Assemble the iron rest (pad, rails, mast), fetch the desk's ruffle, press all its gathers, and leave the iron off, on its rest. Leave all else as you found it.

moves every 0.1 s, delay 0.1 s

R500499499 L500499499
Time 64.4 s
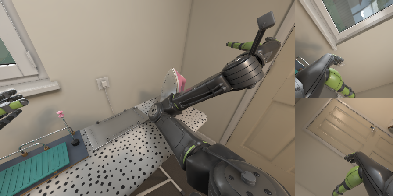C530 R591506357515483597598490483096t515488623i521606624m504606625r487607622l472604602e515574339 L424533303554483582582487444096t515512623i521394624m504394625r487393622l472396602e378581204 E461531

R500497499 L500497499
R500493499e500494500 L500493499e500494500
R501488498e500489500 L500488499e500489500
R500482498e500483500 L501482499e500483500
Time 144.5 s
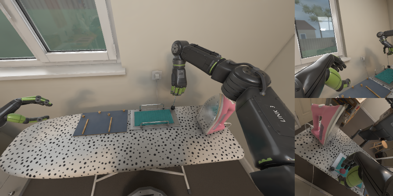C543 R544597371496595531510531405027t516525624i521568626m504568625r487569622l473570609e573548315 L398585320564564543493560420036t515478624i521427626m504428625r487427621l472425609e369564207 E494543

hold
hold
R501499499t499504500i500495500m500496500r500495500l500496500
R501498500i500494500
Rt500504500i500494500m500496500r500495500l500495500
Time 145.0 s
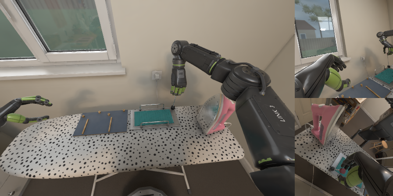C543 R544597371496595531510531405022t515528624i521565626m504565625r487565622l473567609e573548315 L398585320564564542493560420036t515478624i521427626m504428625r487427621l472425609e369564207 E494543

Rt500504500i500499499m500495500r500494500l500496500
Ri500499499r500495500l500496500
Rt500503500m500495500r500494500l500496500
Rt500504500m500495500r500494500l500496500
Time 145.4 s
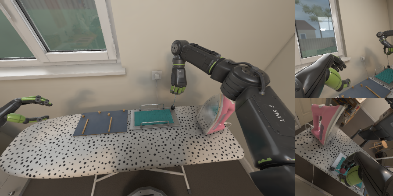C543 R544597372496595531510531405015t515532624i521564625m504560625r487559622l472562609e572548315 L398585320564564542493560420036t515478624i521427626m504428625r487427621l472425609e369564207 E494543

Rt500504500i499500500r500494500l500496500
Rt500504500m500495500r500494500l500496500
Rt500499500m500494500l500496500
R501500500m500494499l500496500
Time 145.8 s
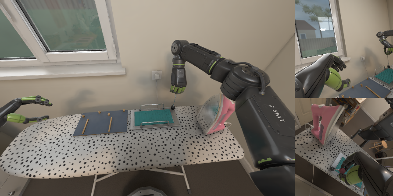C543 R544596372496595531510531405012t515534625i520565625m504558626r487553622l472558609e572548315 L398585320564564543493560420036t515478624i521427626m504428625r487427621l472425609e369564207 E494543

Rt500502500i501500500r500501500
Rt500507499i501497500m500499499r500503500l500501500
R501500499500504500500t500509498i500496499m500500499l500501500
R501500499500525499500t500508498
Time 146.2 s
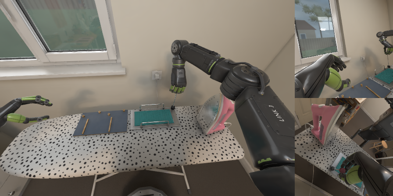C543 R544597372497595531507531405008t515535625i521564626m504554625r487554622l472556609e572548315 L399585320564564543493560420036t515478624i521427626m504428625r487427621l472425609e369564207 E494543

R500501499500547499500t501509497i500494498m500497499r500499500l500499500
R500501499500558500500t502510497e510504499
R500501499501560500500t503511497i500494499
R501500499501560500500t503513496i499494499m500498499
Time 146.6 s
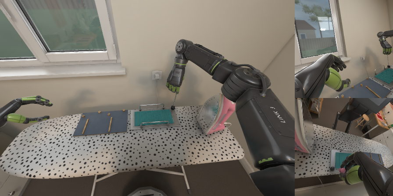C543 R545597372518595525447531421007t514536624i522563625m504552625r487553622l472555609e574549315 L399585320564564542493560420036t515478624i521427626m504428625r487427621l472425609e369564207 E494543

R501500499501560500500e528501490
R501500499501560500500
R501500499501560500500
R501500499501559500500t505513496e526496487
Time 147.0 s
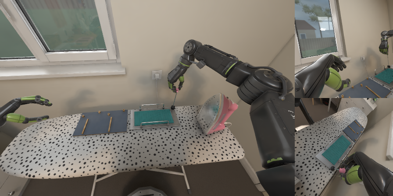C543 R545596371531595502405531492007t513536624i521563625m504553625r487553622l472555609e585549311 L398584320564564542493560420036t515478624i521427626m504428625r487427621l472425609e369564207 E494543

R501501499501560499500
R501500499501559499500
R501501498501558499500t503513496e513490491
R501501498501557500500
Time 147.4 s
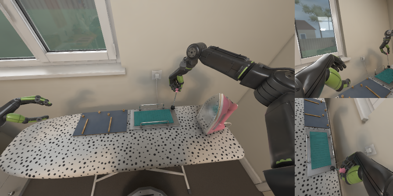C543 R545596371522595478433531568007t513536624i521563625m504553625r487553622l472555609e594547306 L398584320564564542493560420036t515478624i521427626m504428625r487427621l472425609e369564207 E494543

R501501498500558500500
R501501498500558499500e494488502
R501501498500559498500
R501500498500560499500
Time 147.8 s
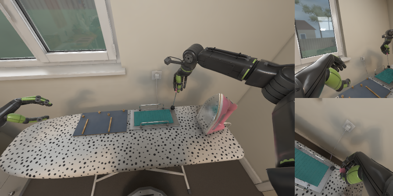C543 R544597371493595470519531593006t512537624i521563625m504553625r487553622l472555609e594542305 L398585320564564543493560420036t515478624i521427626m504428625r487427621l472425609e368564207 E494543

R501500498500559499500
R501500498499560499500e477495511
R501500497499560499500
R501500497500560499500e475499511
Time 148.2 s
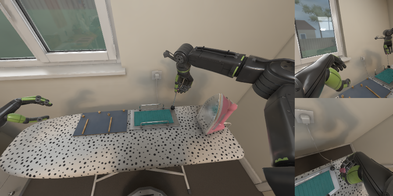C543 R544597371474595483579531553006t512537624i521563625m504554625r487553622l472555609e589540308 L398585320564564543493560420036t515478624i521427626m504428625r487427621l472425609e369564207 E494543

R501500497500560499500
R501500497499560500500
R500500497499559500500e477505508
R500500498499540500500
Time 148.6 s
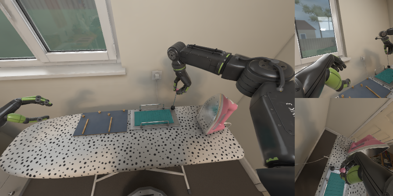C543 R544597372472595513587531462006t512537624i521563625m504554625r487553622l472555609e577541313 L398585320564564543493560420036t515478624i521427626m504428625r487427621l472425609e369564207 E494543

R501500498500516500500
hold
hold
hold
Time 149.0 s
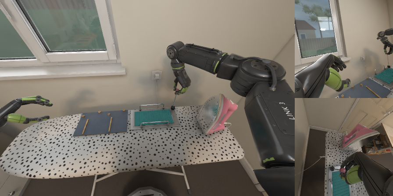C543 R544597371474595517581530450006t512537624i521563625m504553625r487553622l472555609e576542313 L399585320564564542493560420036t515478624i521427626m504428625r487427621l472425609e369564207 E494543

R501500499499498501500t503508497i499496498m500500499r500503500l500502501
R502500499499494501500t503498499i500500499m500507500r500509500l499509501
R503500500500487501500t503490500i500504500m500510500r500514500l500513500
R504500501500469501500t502489500m500510500
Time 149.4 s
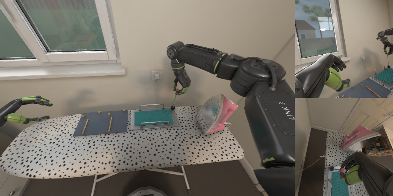C543 R544597371473595514584530455010t513535624i521564625m504556624r487558622l472560610e576542313 L399585320564564542493560420036t515478624i521427626m504428625r487427621l472425609e369564207 E494543

R502500501500451501500t501490501i500505501m500512501r500508500l501508499e516496494
R501499501500443501500t500495501i500502501
R500499501500442501500t500499500i500501500m500504500e520495491
R500499501500441501500t500501500
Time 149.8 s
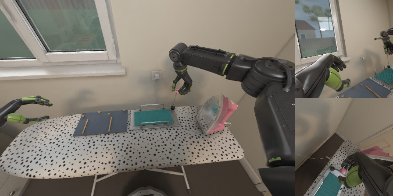C543 R544597371471595489590531531029t515525625i521568626m504569625r487568622l473571609e585540310 L398585320564564542493560420036t515478624i521427626m504428625r487427621l472425609e369564207 E494543

R499499501500441500500m500499500
R498499500500441501500
R498499499499442501500e515504493
R499499499500441501500
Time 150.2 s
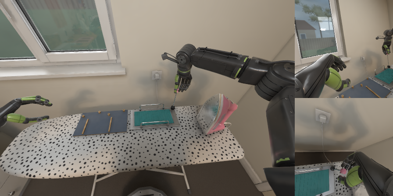C543 R544597371486595472543532585028t515526624i521568625m504568625r487568622l473571609e591541307 L398585320564564543493560420036t515478624i521427626m504428625r487427621l472425609e369564207 E494543

R498499499500441501500
R499499498500443501500
R499499497500443501500e501509501
R500500497500444501500
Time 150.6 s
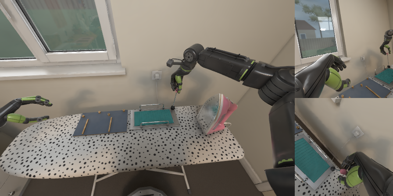C543 R544597371512595471463532587027t515526624i521568625m504568625r487568622l473571609e595545305 L398585320564564542493560420036t515478624i521427626m504428625r487427621l472425609e369564207 E494543

R500499497500444501500
R500500496500444500500
R501499496500442500500e481505511
R501499496500441501500e478501511
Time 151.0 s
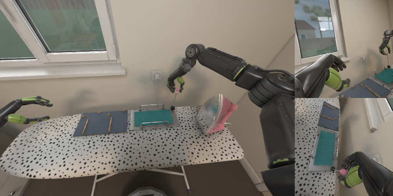C543 R544598371530595490410531531027t515526624i521568625m504568625r487568622l473571609e592549307 L398585320564564543493560420036t515478624i521427626m504428625r487427621l472425609e369564207 E494543

R502499497500441501500
R503499497500441500500
R503499497499441500500
R504499497499441500500e475497507
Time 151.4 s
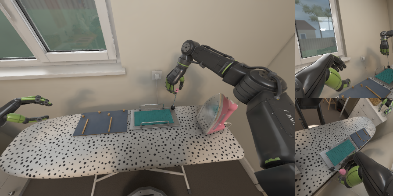C543 R544597371526595516419531450027t515526624i521568625m504568625r487568622l473571609e583550312 L398585320564564543493560420036t515478624i521427626m504428625r487427621l472425609e369564207 E494543

R504499498500442501500e479496507
R504498499500441501500e483495504
R504500499500442500500e487496504
R503499499500461499500e493497501
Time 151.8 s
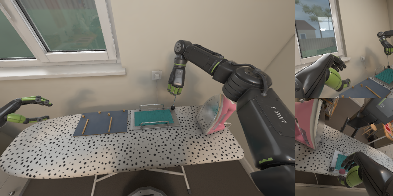C543 R545597371501595531496531405027t515526624i521568625m504568625r487568622l473571609e574548315 L398585320564564542493560420036t515478624i521427626m504428625r487427621l472425609e369564207 E494543

R502499499500485500500
R501499499500497500500
hold
R501499499
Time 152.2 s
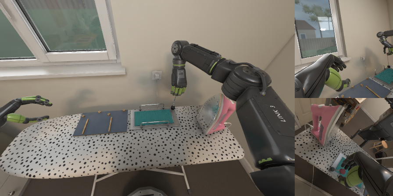C543 R544597371497595531510531405027t515526624i521568625m504568625r487568622l473571609e573548315 L398585320564564543493560420036t515478624i521427626m504428625r487427621l472425609e369564207 E494543

hold
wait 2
R501500500t500504500i500497500m500496500r500496500l500497500
R500500501i500499500m500499500r500494500l500494500
R500500501t501508498i500496499m500498499
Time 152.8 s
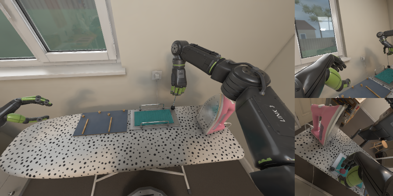C543 R544597371497595531509531405024t515527624i521567625m504567625r487567622l473569609e573548315 L398585320564564542493560420036t515478624i521427626m504428625r487427621l472425609e369564207 E494543

Rt500505500i500495500m500495500r500494500l500496500
Ri500498500m500495500r500494500l500496500
Ri500501500r500494500l500496500
Rt500503500m500495500r500494500l500496500
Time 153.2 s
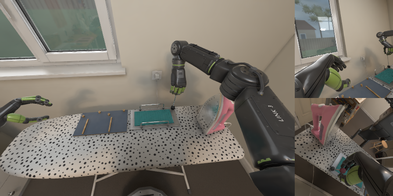C543 R544597372497595531509531405015t515533624i521565626m504562625r487559622l472563609e572548315 L398585320564564543493560420036t515478624i521427626m504428625r487427621l472425609e369564207 E494543

Rt500504500m500495500r500494500l500496500
Rt500504500m500495500r500494500l500496500
Rt500502500m500494500l500496500
Rt500499500m500494500l500496500
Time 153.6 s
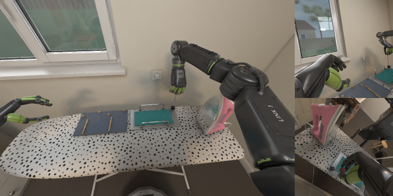C543 R544597372497595531509531405012t515535625i521567625m504558626r487552622l472558609e572548315 L398585320564564542493560420036t515478624i521427626m504428625r487427621l472425609e369564207 E494543

Rm500494499l500496500
Rt500504499m501498499r500505500l500501500
Rt500509497i500497499m501498498
Rt501513496i499495499m501498498
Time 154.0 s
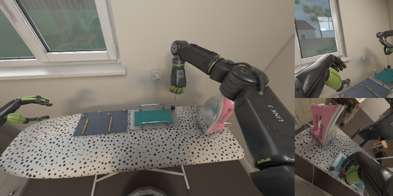C543 R544597372497595531509531405010t516536624i521567625m504555626r487554622l472556609e572548315 L399585320564564543493560420036t515478624i521427626m504428625r487427621l472425609e369564207 E494543

R502500499500504500500t501513496i499494499m500497498
R502500498500525500500
R501500499501547500500
R500500499501558499500e511503497
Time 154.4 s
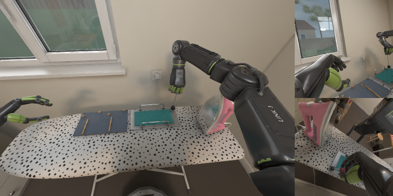C543 R544597372505595530486531406006t514538624i521566625m504552624r487556622l472557609e572548315 L399585320564564542493560420036t515478624i521427626m504428625r487427621l472425609e369564207 E494543

R500500498500560500500
R500500499501562500500
R500500499501560500500e526502492
R500500499501560500500
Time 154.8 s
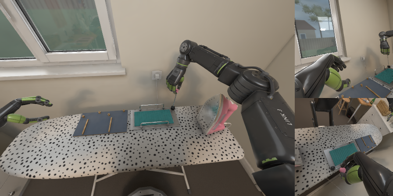C543 R545598372529595513414532461006t513538624i521566625m504552624r487556622l472557609e582550312 L398585320564564542493560420036t515478624i521427626m504428625r487427621l472425609e369564207 E494543

R500500499501560500500t505511496e528497487
R500500499501560500500
R500500499501560500500
R500500499501560500500e518492489
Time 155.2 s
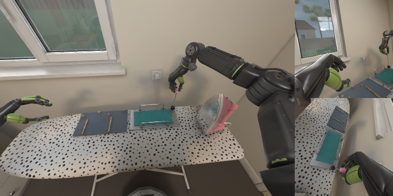C543 R545597371530595489411532533006t514538624i521566625m504552624r487556622l472557609e590549308 L398585320564564543493560420036t515478624i521427626m504428625r487427621l472425609e369564207 E494543

R500500499501559500500
R500500499501557500500
R500500499501558500500e501489498
R500500499501559500500
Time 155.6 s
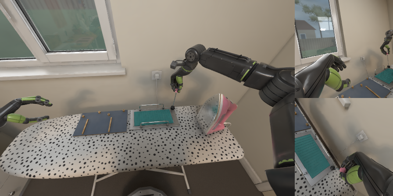C543 R545597371511595471467531589006t514538624i521566625m504552623r487556622l472557609e596546305 L398585320564564543493560420036t515478624i521427626m504428625r487427621l472425609e368564207 E494543

R500500499500559500500t505510497i500493498
R501500499500560499500e485491507
R501500499500561499500
R501499498500561499500
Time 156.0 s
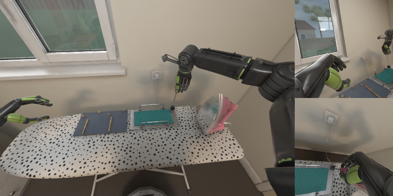C543 R544598371484595473548531582006t515538624i521566625m504552624r487556622l472557609e593542306 L398585320564564543493560420036t515478624i521427626m504428625r487427621l472425609e369564207 E494543

R501499498500561499500e476498511
R501499498500560499500
R501499498500561500500e475500510
R502499497500560500500
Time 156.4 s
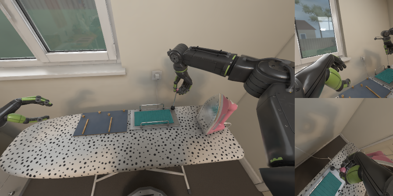C543 R544598371469595496594531514006t515538624i521566625m504552624r487556622l472557609e584541310 L398585320564564543493560420036t515478624i521427626m504428625r487427621l472425609e369564207 E494543

R502499498500559499500
R502499498500541500500
R502499499500517500500
hold
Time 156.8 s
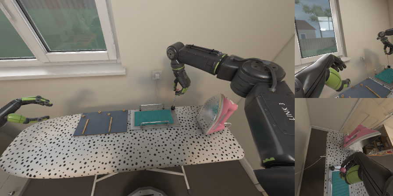C543 R544598371474595516581531451006t515538624i521566625m504552624r487556622l472557609e577543313 L399585320564564542493560420036t515478624i521427626m504428625r487427621l472425609e369564207 E494543

hold
Rt505508497i499494498
R503499499500498501500t502503499i500498499
R504500499500494501500t500499500i500501500m500501500r500501500l500501500
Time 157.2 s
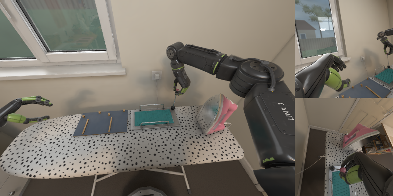C543 R544598371474595516582531451006t515538624i521566625m504552624r487556622l472557609e577543313 L399585320564564542493560420036t515478624i521427626m504428625r487427621l472425609e369564207 E494543

R504500500500487500500t499498500i500503500m500503500r500503500l500503500
R504499501500469500500t500496500i500505501m500506501r500505500l500505500e509495496
R504499502500452501500t500490500i500508501m500512501r500509499l499511500e515492494
R504499502500443501500i500505500m500515501r500510500l500509500e519495493
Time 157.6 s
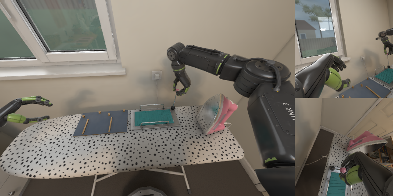C543 R544598371469595503594531489015t515533624i521571626m504554623r487561622l472563609e581541312 L399585320564564543493560420036t515478624i521427626m504428625r487427621l472425609e369564207 E494543

R503499502500440500500i499500500m500519502l500507500e520497492
R500500502500441500500i500495500m500514502l501503500
R498499501500442500500i500494500m500503501
R497499500499441501500m500497501e518502491
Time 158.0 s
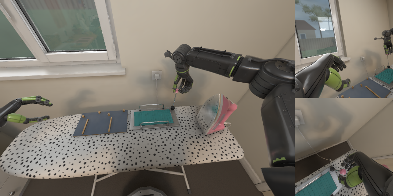C543 R544598372476595481575531559030t515526624i521571626m504572625r487568622l472570609e587540309 L398585320564564542493560420036t515478624i521427626m504428625r487427621l472425609e369564207 E494543

R498498499500441501500
R499498498500441501500
R499500498500442501500
R499500498500443501500e504507499
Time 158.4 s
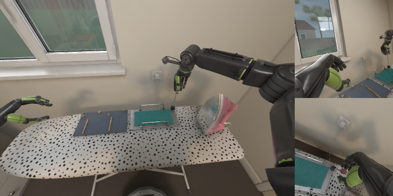C543 R544598371499595469503531595027t515526624i521568625m504568625r487568622l473570609e594543306 L398585320564564543493560420036t515478624i521427626m504428625r487427621l472425609e369564207 E494543

R498499498500443500500
R499499497500444500500
R500499496500444501500
R501499496500443501500
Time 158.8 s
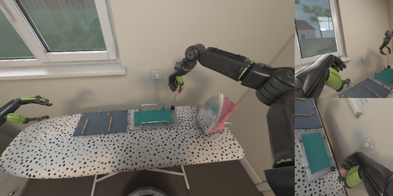C543 R544597371523595478431531565027t515526624i521568625m504568625r487568622l473570609e594546306 L398585320564564543493560420036t515478624i521427626m504428625r487427621l472425609e369564207 E494543

R501499497500442500500e481506511
R501500497499440500500
R502499497499441501500
R503500496500441501500e475500511
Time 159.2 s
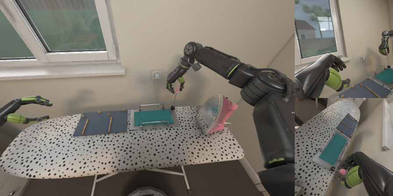C543 R544598371530595506407531480027t515526624i521568625m504568625r487568622l473570609e585551311 L398585320564564542493560420036t515478624i521427626m504428625r487427621l472425609e369564207 E494543

R503498497500441500500e473497510
R503498497500441500500
R503499498500441500500
R505500499500441500500e483496504
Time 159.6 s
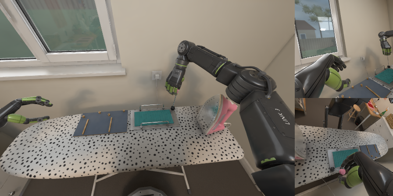C543 R544598371514595528456531416027t515526624i521568625m504568625r487568622l473570609e576550314 L398586320564564542493560420036t515478624i521427626m504428625r487427621l472425609e369564207 E494543

R504499499499442500500e486493503
R503498499499461500500
R502498499500484500500
hold
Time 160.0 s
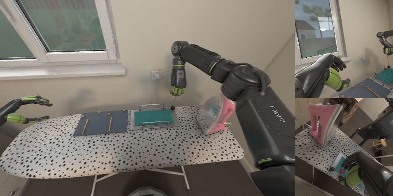C543 R545597371497595531509531405027t515526624i521568625m504568625r487568622l473570609e573548315 L399585320564564542493560420036t515478624i521427626m504428625r487427621l472425609e369564207 E494543

R502500499500500500500
hold
R500499499
hold
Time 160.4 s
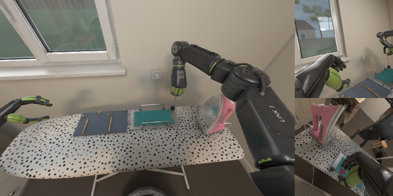C543 R545598371497595530509531405027t515526624i521568625m504568625r487568622l473570609e573548315 L398585320564564542493560420036t515478624i521427626m504428625r487427621l472425609e369564207 E494543

hold
R501499500t500502500i500497500m500496500r500496500l500497500
R500499501t500504500i500495500m500495500r500494500l500495500
Rm500494500r500494500
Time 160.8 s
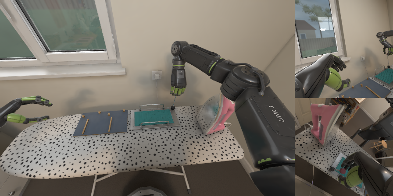C543 R544598372497595530509531405023t515527624i521565625m504565626r487565622l472568609e572548315 L398585320564564543493560420036t515478624i521427626m504428625r487427621l472425609e369564207 E494543

R500499500t500503501i500499500m500494500r500494500l500495500
Rt500503501m500494500r500494500l500495500
Rt500504500m500494499r500494500l500495500
R501499499t500506500m500494500r500494500l500495500
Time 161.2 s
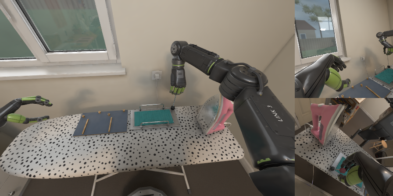C543 R544598372497595530509531405017t515530625i521566626m504559626r487559622l472562609e572548315 L398585320564564543493560420036t515478624i521427626m504428625r487427621l472425609e369564207 E494543

Rt500506500i500499500m500494500r500494499l500495500
Rt500505500m500494500r500495499l500495500
Rt500502499i500498499m500498499r501500500l500498500
Rt500506498i499495499r500502500l500499500
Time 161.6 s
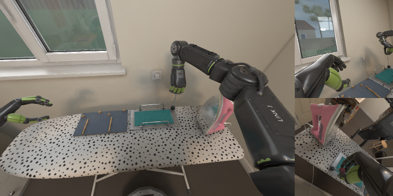C543 R544597372497595530509531405010t515535625i521566626m504554626r487552621l472556609e572548315 L398585320564564543493560420036t515478624i521427626m504428625r487427621l472425609e369564207 E494543

Rt501510496i499492498m500500499
Rt501508497i499493498
R501499499501504500500t501508498i500492498r500499500
R501500499501523500500m501499500
R500500499501543500500
